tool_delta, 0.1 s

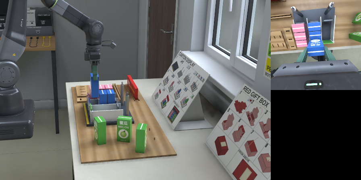R -178 561 1680, 0 100 0, 20 0 -98, 55. Base. Camera 1575, 1 35 94, 100 -2 0

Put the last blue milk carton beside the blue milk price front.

R499500539500500500490 B500500500
